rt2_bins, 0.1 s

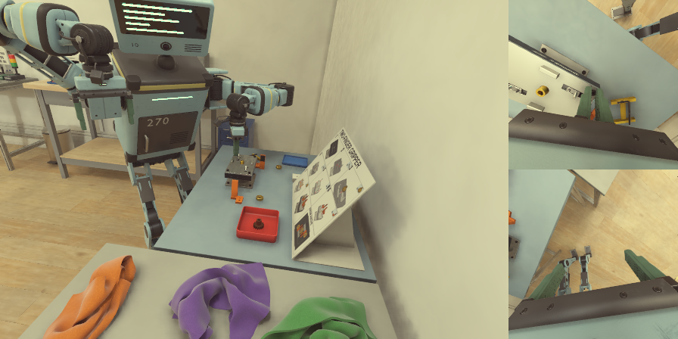R 408 -288 293, 0 0 -100, 0 -100 0, 110. L 367 182 91, 0 0 -100, -88 47 0, 9. Base. Camera 1218 -418 531, -69 57 -45, 61 79 7

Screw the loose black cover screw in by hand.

0 128 128 128 128 128 128 0 128 128 128 128 126 82 254 128 128 128
